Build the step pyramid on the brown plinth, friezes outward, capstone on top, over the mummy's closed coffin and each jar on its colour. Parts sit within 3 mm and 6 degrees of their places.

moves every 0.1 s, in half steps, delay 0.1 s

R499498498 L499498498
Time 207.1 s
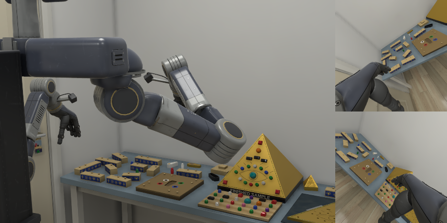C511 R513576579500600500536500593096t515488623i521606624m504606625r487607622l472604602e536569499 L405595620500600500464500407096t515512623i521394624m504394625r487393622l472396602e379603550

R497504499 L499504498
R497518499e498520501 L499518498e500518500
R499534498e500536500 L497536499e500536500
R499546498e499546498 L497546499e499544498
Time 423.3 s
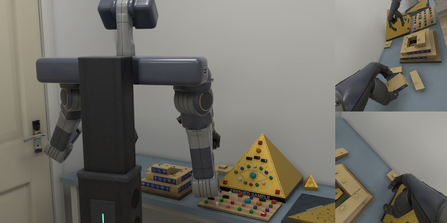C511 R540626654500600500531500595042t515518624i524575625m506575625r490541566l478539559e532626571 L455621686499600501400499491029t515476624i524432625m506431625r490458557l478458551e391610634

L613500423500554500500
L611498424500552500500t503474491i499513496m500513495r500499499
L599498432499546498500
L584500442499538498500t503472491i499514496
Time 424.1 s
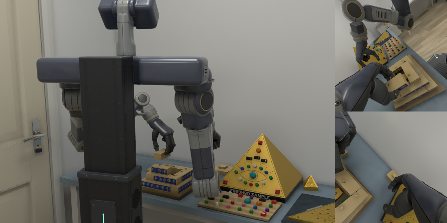C511 R540626654500600500531500595042t515518624i524575625m506575625r490541566l478539559e532626571 L494622660499600500414499552029t516476624i524431625m506432625r490457556l478458551e411603650

L499534498
L499530498
L498520501
L497510499
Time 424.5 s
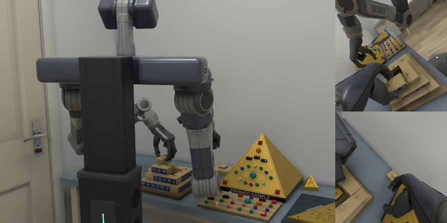C511 R540626654500600500531500595042t515518624i524575625m506575625r490541566l478539559e532626571 L495629660500600500415500552029t516476624i524431625m506432625r490457556l478458551e410606647

L499504498
hold
hold
hold
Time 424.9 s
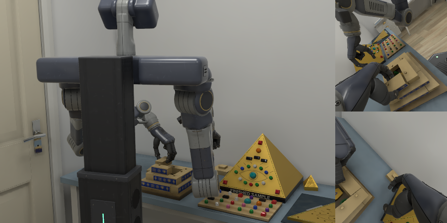C511 R540626654500600500531500595042t515518624i524575625m506575625r490541566l478539559e532626571 L495630660500600500415500552029t516476624i524431625m506432625r490457556l478458551e410607647

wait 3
L501498496500502500500
L502500493500504500500
L502500493
L502502493
L501506496
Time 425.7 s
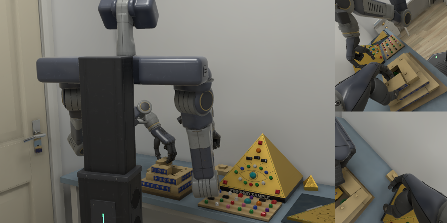C511 R540626654500600500531500595042t515518624i524575625m506575625r490541566l478539559e532626571 L496630659500600500415500553029t516476624i524431625m506432625r490457556l478458551e411607647

L499510498
L499510498
L499508498
hold
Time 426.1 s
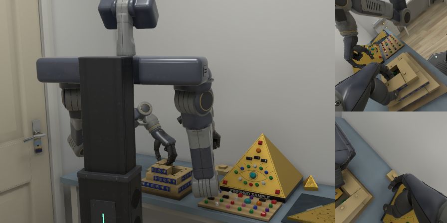C511 R540626654500600500531500595042t515518624i524575625m506575625r490541566l478539559e532626571 L496632659500600500415500553029t516476624i524431625m506432625r490457556l478458551e411607646

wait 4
Rt500499500i500501500m500501500 L499500498t501485497i499507499m500507498
Lt499500500i500501500m500501500
Lt500501500i500499500m500499500
Lt500502500i500497500m500497500
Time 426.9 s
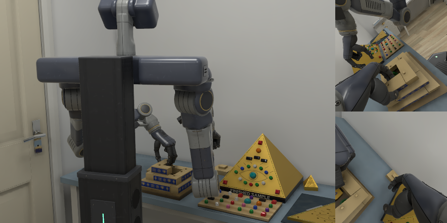C511 R540626654500600500531500595044t515518624i524576625m506576625r490541566l478539559e532626571 L496633659500600500415500553031t516477624i524431625m507431625r490457556l478458551e411608646

Lt500503500i500496500m500496500
Lt500504500i500495500m500495500r500501502l500501501
Li500497500m500497500r500503503l501503503
Lt500501500r500502506l500501504
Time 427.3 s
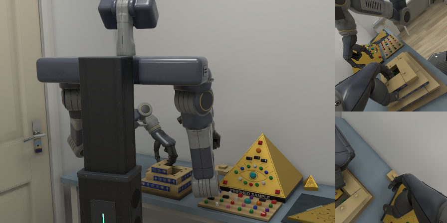C511 R540626654500600500531500595044t515518624i524576625m506576625r490541566l478539559e532626571 L496633659500600500415500553039t516481624i524426625m507426625r490457556l478458551e411608646

R497498499500498500500 L499494498r500501504l500501503
R494498502500496500500 L499490498l500499504
R484500510500488500500 L499472498r500500502
R467500520500474500500 L498446501t499500500r500500502
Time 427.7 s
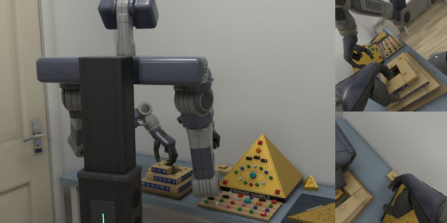C511 R540625655500600500530500596044t515518624i524576625m506576625r490541566l478539559e532626572 L496632659500600500415500553042t516482624i524425625m507425625r490460561l478460556e411607646

R447500535500460500500 L495422510502494499500r500500502l500500501
R426498549500446500500 L492406526500484500500r500500502e500458542
R413498560500434500500e546478560 L486396547500470500500r500500502l500501501e495448546
R406498564500428500500e548470572 L478392573500454500500r500500502
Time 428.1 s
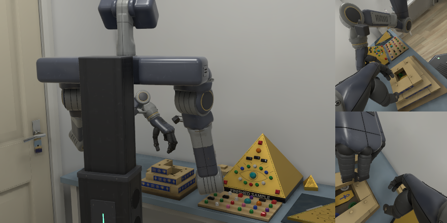C511 R528626662500600500501500600044t515517624i524576625m506576625r490541566l478539559e537624578 L495616662500600500412500548042t515482624i524425625m507425625r490460564l478460558e411601653

R402506565501426502500 L473396594500442500500
R400520566501424502500 L467404608500434500500l501500501
R402534565503426501500 L466420615500428500500
R402548565503426501500 L467444615500428500500
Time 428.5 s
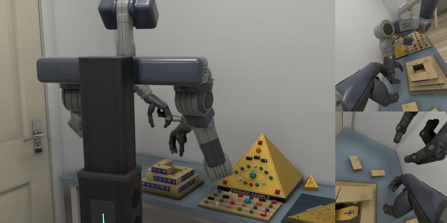C511 R507628677501600499447501585044t515517624i524576625m506576625r490541566l478539559e545616595 L489594682500600500400500509042t515482624i524425625m507425625r490460566l478461559e409589661

R409554561501432502500 L469468606502434499500
R421552553501440504500 L472488592502442499500l500501500e491476510
R440544540503454503500 L480500570503456501500e494484506
R460532526503470501500 L488508544503472501500e499494503
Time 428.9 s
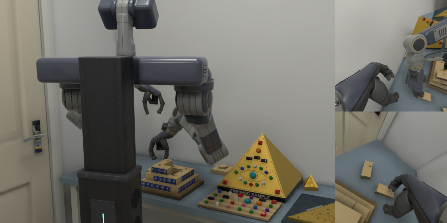C511 R488639691500600498412501548044t515517624i524576625m506576625r490541566l478539559e541606613 L483586706501600499409500459042t515482624i524425625m507425625r490460566l479461559e406581664

R480520511503484501500 L496510520502484499500
R492510503503494501500 L499510504
R499506498
L501502497501500502500
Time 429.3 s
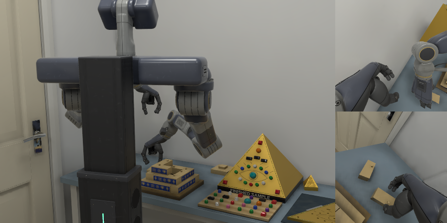C511 R482644695500600500406500534044t515517624i524576625m506576625r490541566l478539559e537602619 L481588713501600500416501447042t515482624i524425625m507425625r490460566l479461559e406581664

R501500497500500500500 L501500497
hold
R501498497
hold
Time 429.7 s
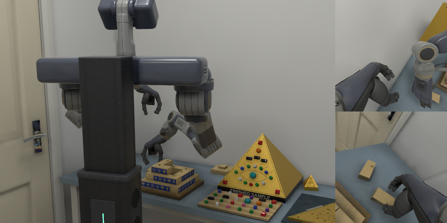C511 R482644695500600500406500534044t515517624i524576625m506576625r490541566l478539559e537602619 L481588713500600500416500446042t515482624i524425625m507425625r490460566l479461559e406581664

hold
L502498495
R502498495
hold
R501498497
hold
R499500498
R501510497
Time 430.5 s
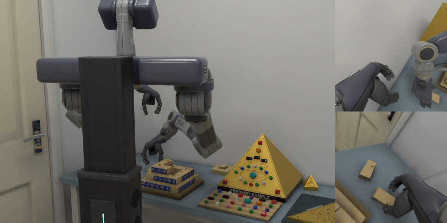C511 R482644695500600500406500534044t515517624i524576625m506576625r490541566l478539559e537603618 L481588712500600500416500447042t515482624i524425625m507425625r490460566l479461559e406581664

R501520497
R501526497
R501526497
R501520496
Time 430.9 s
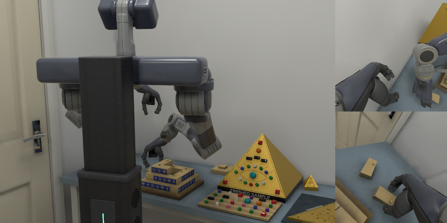C511 R482648695500600500406500534044t515517624i524576625m506576625r490541566l478539559e537603618 L481588712500600500416500447042t515482624i524425625m507425625r490460566l479461559e406581664

R499510496
hold
hold
hold
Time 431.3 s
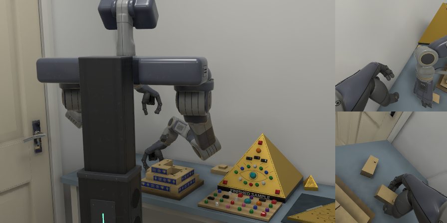C511 R482651694500600500406500534044t515517624i524576625m506576625r490541566l478539559e536604617 L481588712500600500416500447042t515482624i524425625m507425625r490460566l479461559e406581664

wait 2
Rt500508500i500492500m500492500
Rt500504500i500498500m500498500
Rt501514498i500494499m500494498r500500498l501501499
Rt500504500i500495500m500495500r500499500l501501500
Rt500499500i500500501m500500501
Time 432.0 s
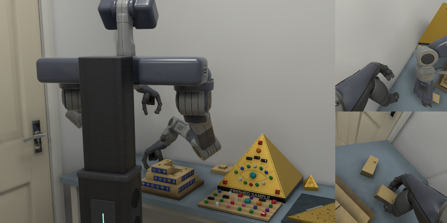C511 R482651694500600500406500534033t515524624i524572625m506572625r490541565l479539559e536604617 L481588712500600500416500446042t515482624i524425625m507425625r490460566l479461559e406581664

Rt501510498i499495499m500495499r500500499l500500499
R501500497t502524493i499490497m499491496r500500497l500500497
Rt503530490i499486496m499487495
R501496497r500500497l501500498
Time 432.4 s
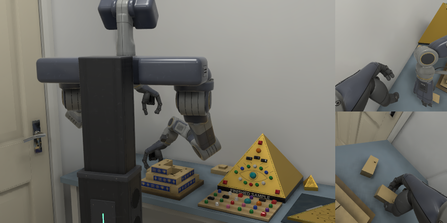C511 R482651694500600500406500534031t515525624i523570625m506570625r490540564l479539558e536604617 L481588712500600500416500447042t515482624i524425625m507425625r490460566l479461559e406581664

R501488497t503530490i498485496m500485495r500500497l501501498
R501468497l500501498
R501440497r500500497l500500498
R507414496500504500500l500500498
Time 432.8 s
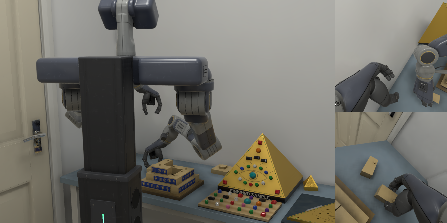C511 R482649694500600500406500534030t515526624i523570625m506570625r490540560l479540555e537604617 L481588712500600500416500447042t515482624i524425625m507425625r490460566l479461559e406581664

R516396490500512500500e525480511
R530400481500526500500r500501498l500501498
R547416471500542500500
R560440460498556501500
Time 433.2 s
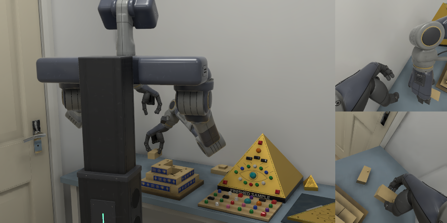C511 R486628693500600500410500544030t515526624i523570625m507570625r490540558l479540552e542601618 L481588712500600500416500447042t515482624i524425625m507425625r490460566l479461559e406581664

R569468453498568501500r499501499l500501499
R567488448500574500500
R559496444500576500500
R550500443499576498500r500502500
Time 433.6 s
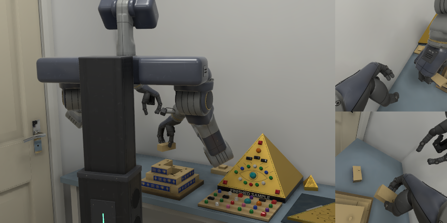C511 R500620683500600500441499581030t515526624i523570625m507570625r490541556l478542551e547610605 L481588712500600500416500447042t515482624i524425625m507425625r490460566l479461559e406581664

R541502441497576499500
R532502440498578501500
R525502438499578498500
R517500437499572498500
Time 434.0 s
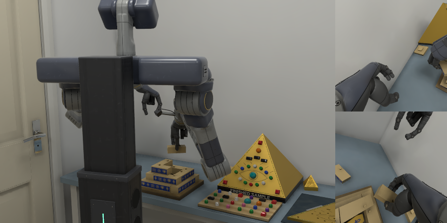C511 R509619671499600501496499600030t515526624i523570625m507570625r490543556l478542551e542618593 L481588712500600500416500446042t515482624i524425625m507425625r490460566l479461559e406581664

R510500442499566498500
R503506453497554499500e487504498
R498512465497538499500
R499520477497522499500
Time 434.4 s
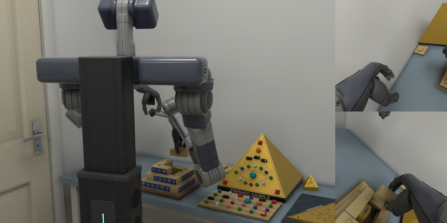C511 R512620659499600501544499590030t515526624i523570625m507570625r490543556l478542551e537621589 L481588712500600500416500447042t515482624i524425625m507425625r490460566l479461559e406581664

R498534488497510499500
R498540494
R499536496
R501524497
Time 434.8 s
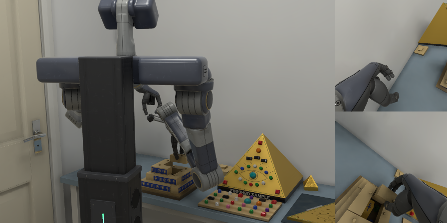C511 R512626656500600500554500584030t515526624i523570625m507570625r490543556l478542551e534623584 L481588712500600500416500446042t515482624i524425625m507425625r490460566l479461559e406581664

R499514498
R500506500
hold
hold
